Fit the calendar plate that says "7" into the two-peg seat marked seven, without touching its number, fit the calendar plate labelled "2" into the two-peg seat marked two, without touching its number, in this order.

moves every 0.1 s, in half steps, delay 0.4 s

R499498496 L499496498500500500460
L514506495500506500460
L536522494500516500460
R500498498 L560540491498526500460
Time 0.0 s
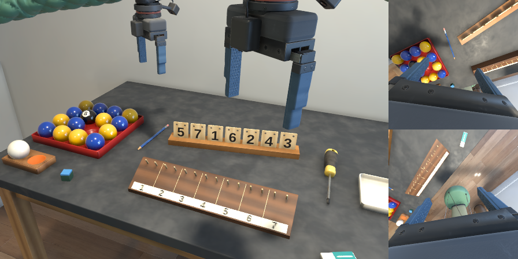C528 R522546352500600500552500415110e549508229 L470566462500600500552500415110e346530475

L574550491498532500460
L574556491498536500471
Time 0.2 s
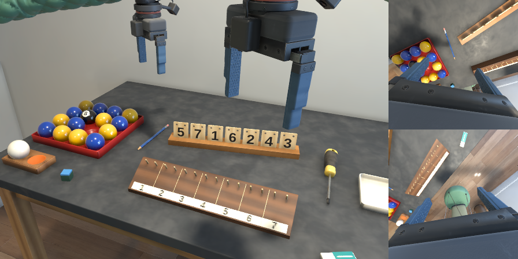C528 R522546352500600500552500415110e549508229 L470566462500600500552500415105e346530475

L570556490499540498500e575510503
L562556490499540498500e569512502
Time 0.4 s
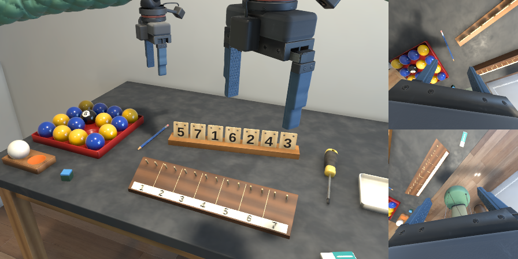C528 R522546351500600500552500415110e549508229 L475569462500600500546500411061e349530475

L553554492499538498500e566514501
L545554492498538500500
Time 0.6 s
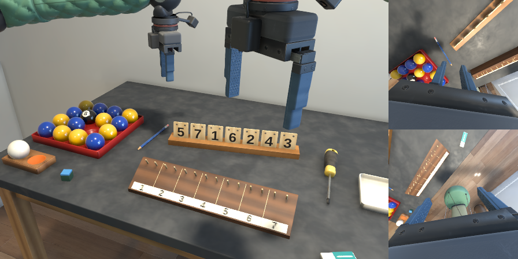C528 R522546352500600500552500415110e549508229 L483575461500600498535499406025e356531475

L541556493496540499500
R499498498 L532556493496538499500
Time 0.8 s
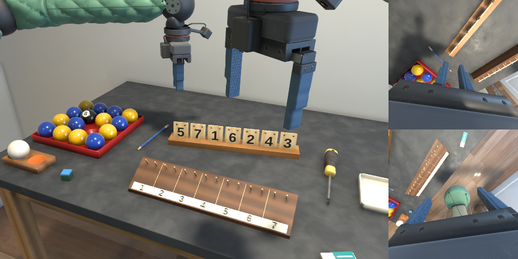C528 R522546352500600500552500415110e549508230 L490581460500600498521498402024e363532476

L524554493499532498500
L514548493500522498500e529522501
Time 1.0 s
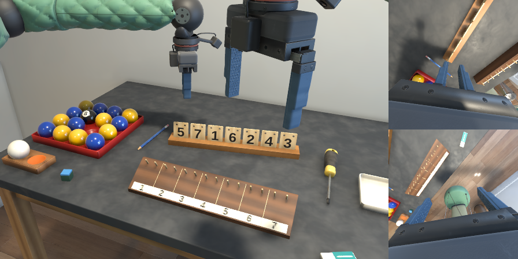C528 R522546352500600500552500415110e549508230 L495587459500600497508497400024e368533476

L506540493500510498500e525516500
L503524495
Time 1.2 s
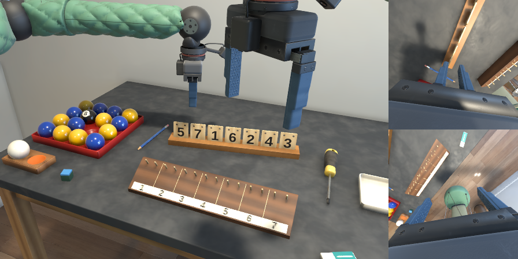C528 R522546352500600500552500415110e549508229 L499593459499600495494495400024e373535476

hold
L499498498500500500500
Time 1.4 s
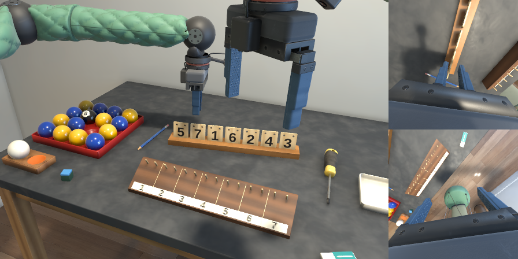C528 R522546352500600500552500415110e549508230 L502599458499600495483495402024e376538476

L499496498
hold
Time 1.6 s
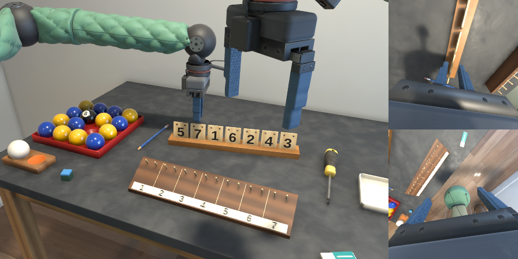C528 R522546352500600500552500415110e549508230 L502603458499600495480495402024e377539476

hold
hold
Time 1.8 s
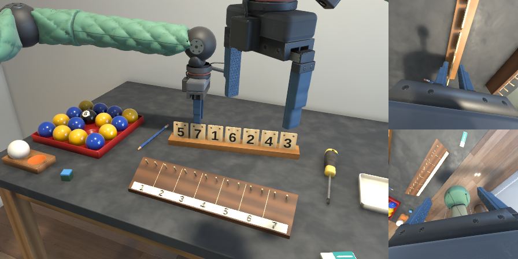C528 R522546352500600500552500415110e549508229 L502604458499600495480495402024e377540476

L499494496
hold
L499494496
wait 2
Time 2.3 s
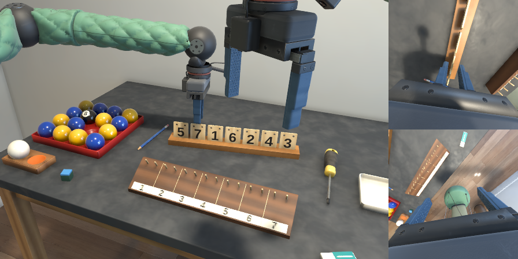C528 R522546352500600500552500415110e549508230 L502604458499600495480495402024e377540476

L499506496
L499516496
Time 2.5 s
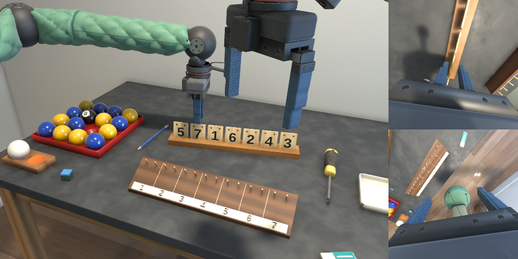C528 R522546352500600500552500415110e549508230 L502604458499600495480495402024e377539476

L497520497
L499516498
L499508498
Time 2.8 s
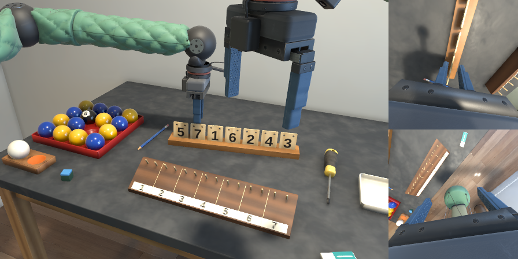C528 R522546352500600500552500415110e549508230 L502604458499600495480495402024e377539476

hold
hold
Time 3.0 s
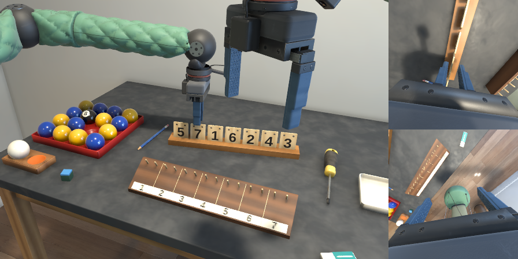C528 R522546352500600500552500415110e549508230 L502606457499600495480495402024e377540476

L501496496502502500476
hold
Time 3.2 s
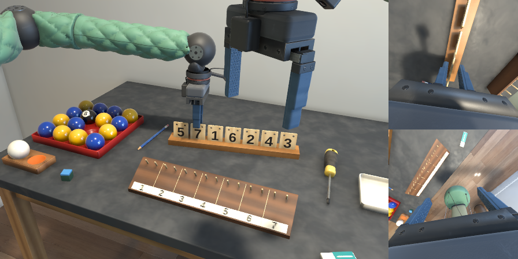C528 R522546352500600500552500415110e549508230 L502608458499600495480495402024e377541476

L500496498500500500500
hold
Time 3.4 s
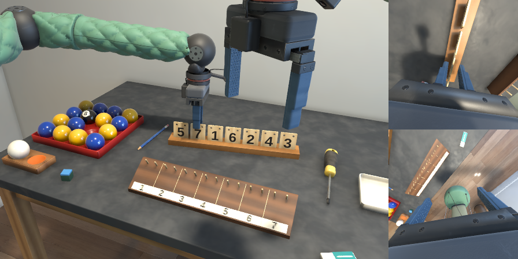C528 R522546352500600500552500415110e549508230 L502608458499600495480495402024e377542476

L499496498
hold
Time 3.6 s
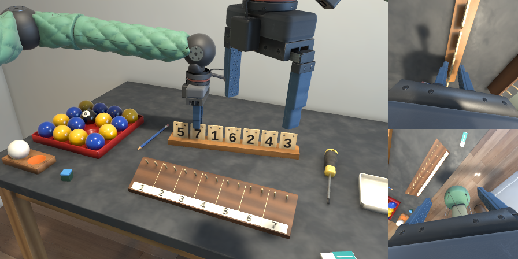C528 R522546352500600500552500415110e549508230 L502608457499600495480495402024e377541476

hold
hold
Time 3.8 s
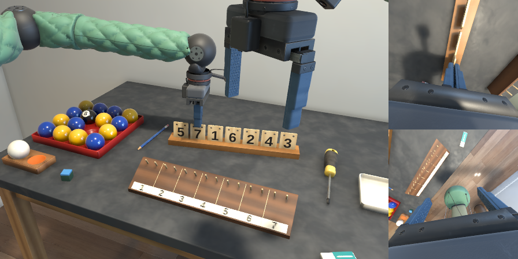C528 R522546352500600500552500415110e549508230 L502608458499600495480495402002e377541476

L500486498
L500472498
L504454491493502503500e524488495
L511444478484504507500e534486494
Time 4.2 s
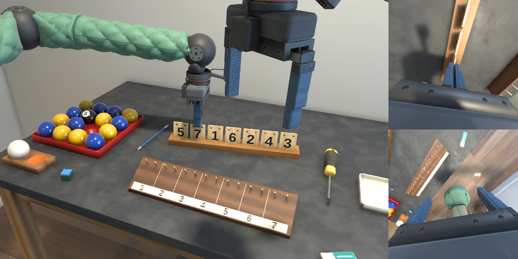C528 R522546352500600500552500415110e549508230 L502608457499600495480495402003e377542476

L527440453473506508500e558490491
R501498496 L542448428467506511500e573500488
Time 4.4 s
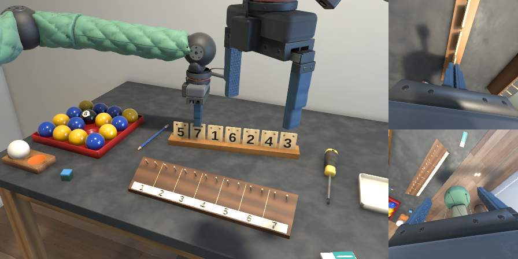C528 R522546352500600500552500415110e549508230 L502607458499600495480495402003e377541476

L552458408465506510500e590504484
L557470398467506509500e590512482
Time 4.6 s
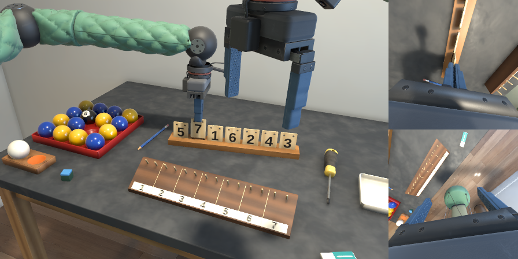C528 R522546352500600500552500415110e549508230 L503602457498600492479492403003e378540476

L558476394470506507500e595516479
L555484396471506508500e594520477
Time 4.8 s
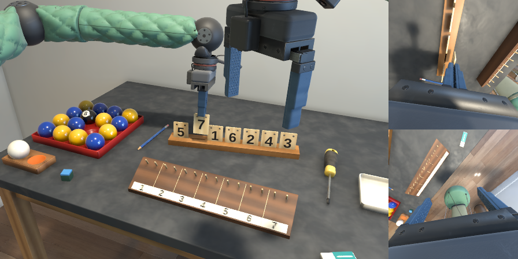C528 R522546352500600500552500415110e549508229 L506596451494598482477481404003e381538475

L558488394473506508500e595522473
L558494394476504507500e593526470
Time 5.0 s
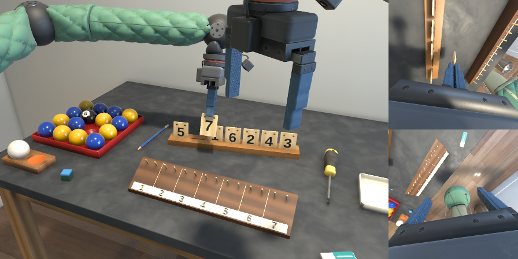C528 R522546352500600500552500415110e549508229 L512593442490595470476468408003e389538474

R499498498 L558502392474504506500e596532467
L556506394474506506500e595540465
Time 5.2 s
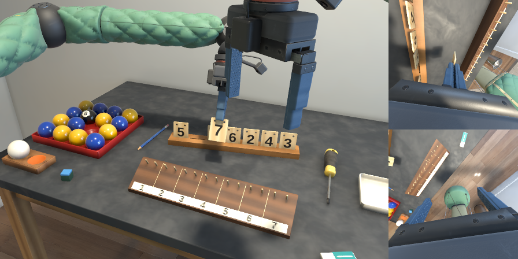C528 R522546352500600500552500415110e549508230 L518591431486591461475458412003e397539472

L555512396471506508500e595546461
L555518398471506508500e592556458
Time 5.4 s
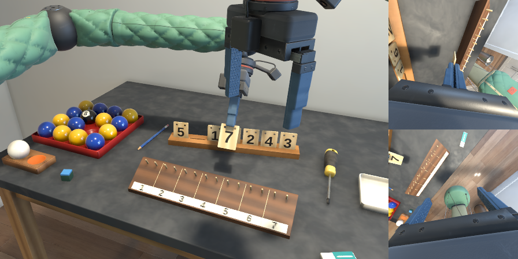C528 R522546352500600500552500415110e549508230 L523590420483586453475450417003e406540469

L551528403470506507500e591566455
L547534414470506507500e578570457
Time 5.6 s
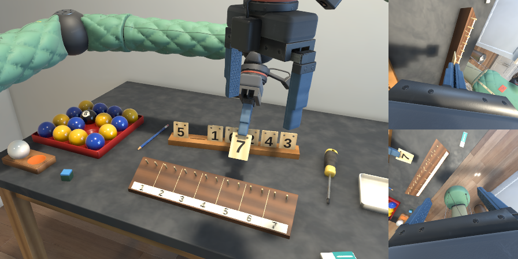C528 R522546352500600500552500415110e549508230 L529591410480581446475442422003e414542466

L534538434476504507500
L524540452485502505500
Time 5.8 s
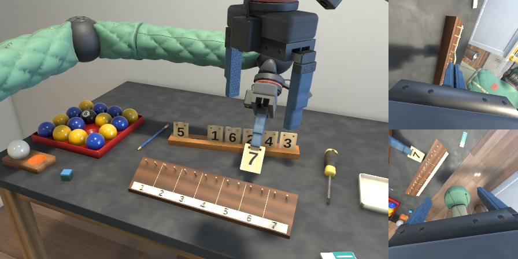C528 R522546352500600500552500415110e549508230 L535592399476575438476434429003e423546463

L511536472491500502500
L505524489
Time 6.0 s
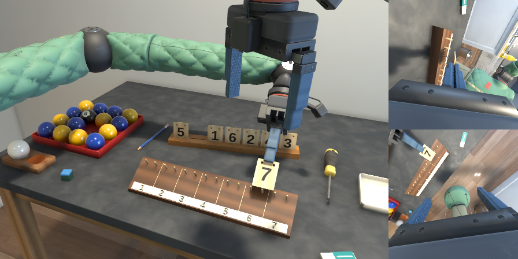C528 R522546352500600500552500415110e549508230 L540596389472567432476426437003e431551459

L499512496
hold
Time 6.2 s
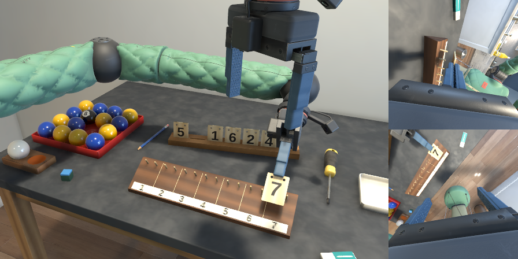C528 R523546351500600500552500415110e549507230 L544600383469561427477421444003e437557455

hold
L498498501
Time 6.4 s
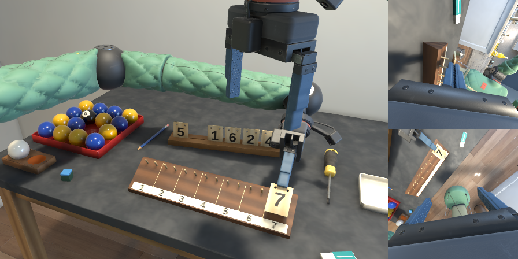C528 R522546351500600500552500415110e549507230 L545604380469559425478419446003e439561453

hold
hold
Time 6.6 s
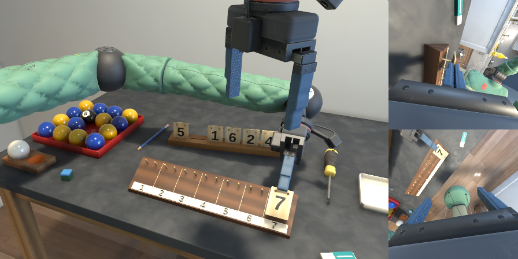C528 R522546351500600500552500415110e549507229 L545605380469559425478419446003e440563453

hold
L497498503
hold
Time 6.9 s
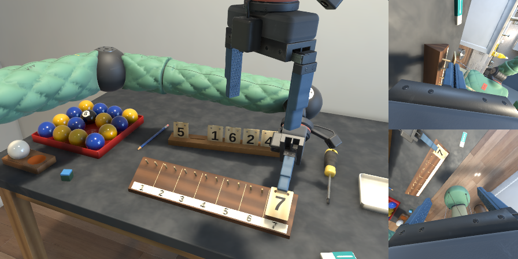C528 R522546351500600500552500415110e549507229 L545605380469559425478419446003e440563453

hold
hold
L498498500
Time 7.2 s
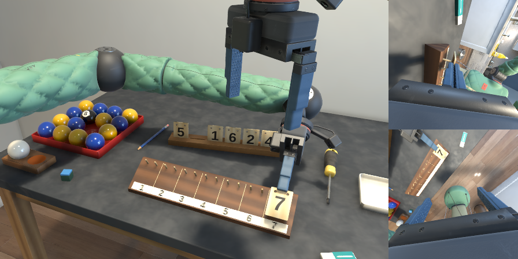C528 R522546351500600500552500415110e549507230 L545605380469559425478419446003e440563453

L498500500498500500500
L500502502
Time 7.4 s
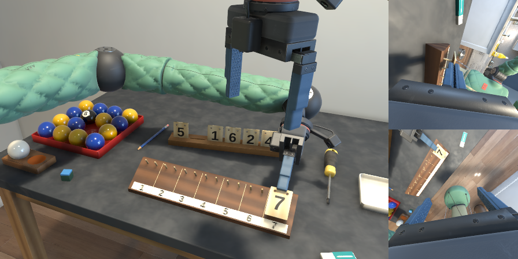C528 R522546351500600500552500415110e549507230 L545606381469559425478419446003e439563453

L499504504
L499504504
L499504504
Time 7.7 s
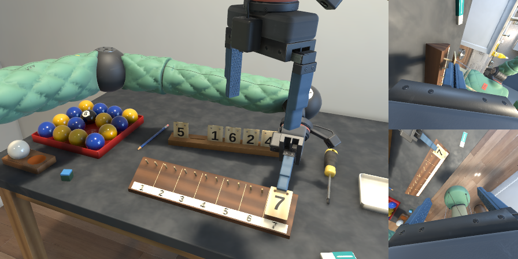C528 R522546351500600500552500415110e549507230 L545606381469559425478419446003e439563453

L500502502
hold
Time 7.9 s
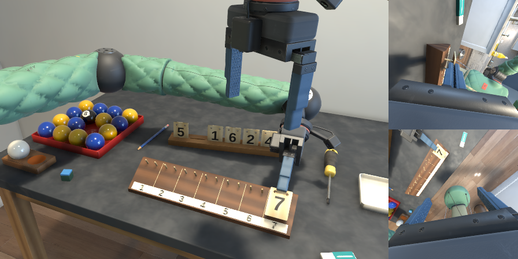C528 R522546351500600500552500415110e549507230 L545606381469558425478419446003e439564453

hold
hold
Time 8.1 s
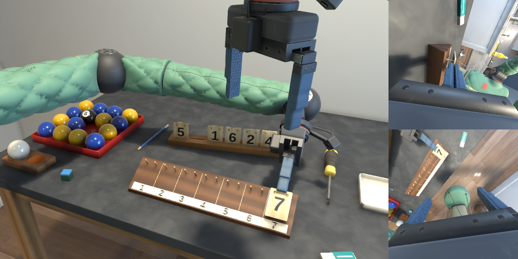C528 R522546351500600500552500415110e549507230 L545607381469558425478419446003e439564453

hold
hold
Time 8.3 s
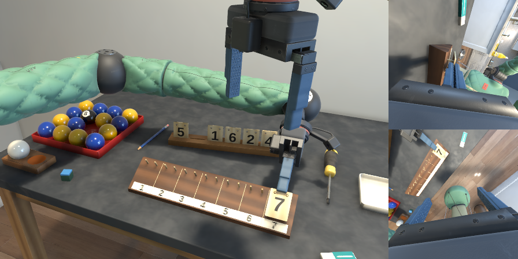C528 R522546351500600500552500415110e549507230 L546608382469558425477419446003e439565453

hold
L499496498
Le517502490
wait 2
L498496500500500500510
hold
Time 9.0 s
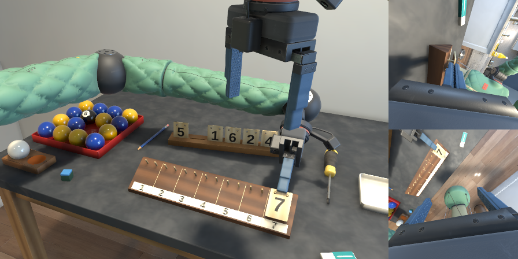C528 R522546351500600500552500415110e549507230 L546607381469558425478419446003e440565453

hold
hold
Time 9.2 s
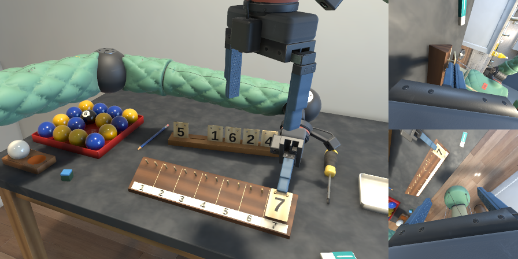C528 R522546351500600500552500415110e549508230 L546607381469558425478419446003e440564453

hold
L499492506
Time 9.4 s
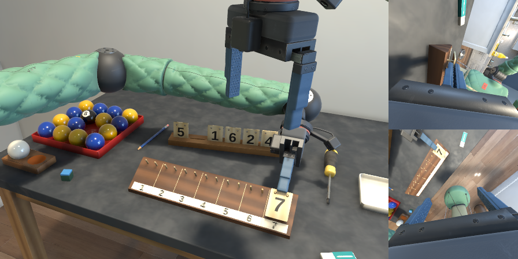C528 R522546351500600500552500415110e549508230 L546607381469558425478419446012e440564453

L501486513502500499500
L503480523511498496500
L501476531522494493512
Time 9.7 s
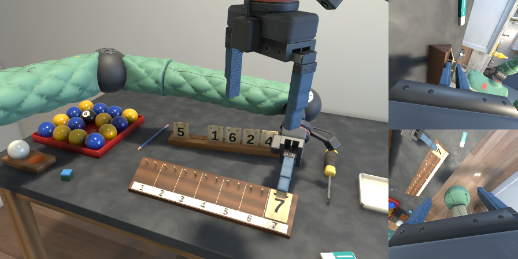C528 R522546351500600500552500415110e549508230 L546607381469558425478419447013e440564453

L496474551531492491500
L492474570535494490500e484444508
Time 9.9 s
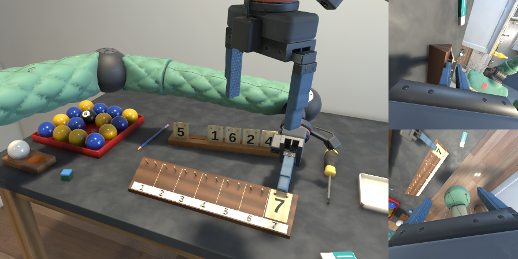C528 R522546351500600500552500415110e549508230 L546607382469558425478419446013e440564453

L489476592535494490500e481444510
L488478602535492490500e474454513
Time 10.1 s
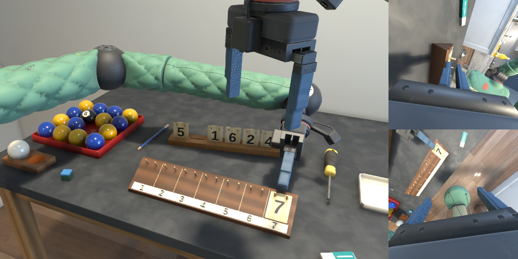C528 R522546352500600500552500415110e549508230 L546605385470562427477422442013e439562453

L487482610533492491500e473462512
L484486611533494491500e475468511
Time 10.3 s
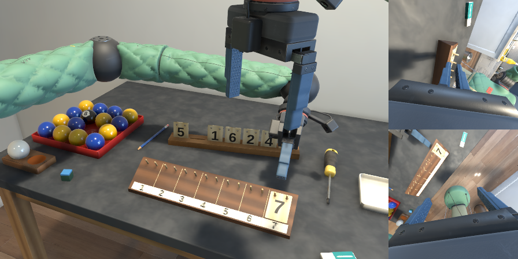C528 R522546351500600500552500415110e549508230 L546603391475571434476430433022e437557455

L484488611533494491500e477472509
L486490614533494489500e477476509
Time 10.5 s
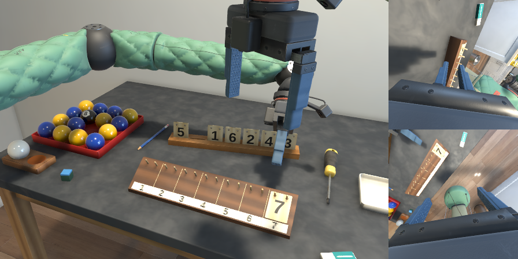C528 R522546351500600500552500415110e549508230 L545601401479580443475440424025e434549457

L485496609535494490500e478476507
L486502604535492490500e482480506
